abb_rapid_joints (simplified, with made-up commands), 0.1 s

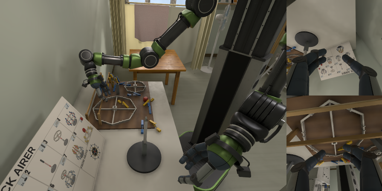R joints 29 36 62 46 -109 120, 573 -398 113, -34 26 -91, -61 -79 0, 44, tips 0 -31 146, 12 30 147, -12 30 147. L joints 6 15 115 8 -68 -149, 659 207 258, 43 -40 -81, 87 44 24, 40, tips 0 29 146, 12 -28 146, -12 -28 146. Torso joints 640. Base. Camera 899 302 662, -53 -61 -58, -77 64 3
T_ROB_R: MoveAbsJ [29.1,36.5,62.3,46.3,-109.0,119.8], v10, fine, tool0;
T_ROB_R: g_MoveTo 43.8;
T_ROB_R: Set_thumb [0.0,-31.0,145.7];
T_ROB_R: Set_index [11.5,29.9,146.9];
T_ROB_R: Set_middle [-11.5,29.8,146.7];
T_ROB_L: MoveAbsJ [6.3,15.4,115.0,7.6,-68.4,-149.2], v10, fine, tool0;
T_ROB_L: g_MoveTo 39.6;
T_ROB_L: Set_thumb [0.0,29.0,145.6];
T_ROB_L: Set_index [11.5,-27.7,146.4];
T_ROB_L: Set_middle [-11.5,-27.7,146.4];
Set_torso [639.8];
Set_base [0.0,0.0,0.0];

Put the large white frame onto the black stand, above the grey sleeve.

T_ROB_R: MoveAbsJ [28.8,33.2,62.5,45.6,-106.7,117.6], v200, fine, tool0;
T_ROB_R: g_MoveTo 44.3;
T_ROB_R: Set_thumb [0.0,-31.6,145.7];
T_ROB_R: Set_index [11.5,30.0,146.9];
T_ROB_R: Set_middle [-11.5,30.0,146.7];
T_ROB_L: g_MoveTo 39.8;
T_ROB_L: Set_thumb [0.0,29.4,144.9];
T_ROB_L: Set_index [11.5,-27.9,146.4];
T_ROB_L: Set_middle [-11.5,-27.9,146.4];
